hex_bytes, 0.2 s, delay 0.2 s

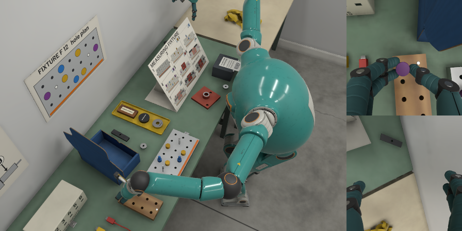R 55 1015 1530, -29 91 28, -68 -41 61, 126, tips 0 -75 146, 12 74 147, -12 74 147. L -201 1184 527, -36 90 24, 56 1 83, 14, tips 0 16 145, 12 -15 147, -12 -16 146. Base. Camera 1272, -1 79 61, 100 1 0

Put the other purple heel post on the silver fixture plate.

8008008008008008000008008008008008008008008008006939666E37587E496FFFF8007F3800800800800800800800800800800
